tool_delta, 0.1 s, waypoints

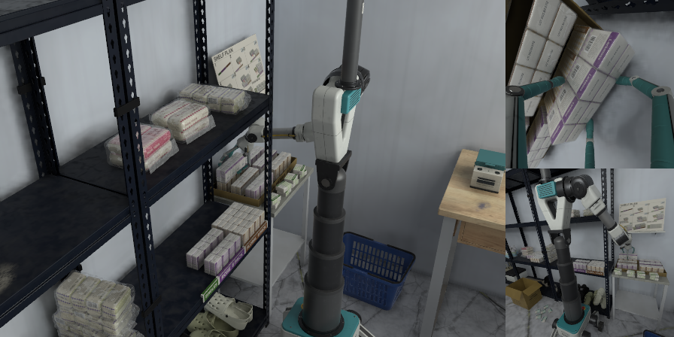R -119 1326 2411, -50 83 26, -74 -56 38, 105, tips 0 -59 200, 51 30 200, -51 29 200. Base. Camera 2117, 0 49 87, 100 0 0

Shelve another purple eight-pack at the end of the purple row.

R500498502500500500501t500500500i500499500m499500499 B500500500
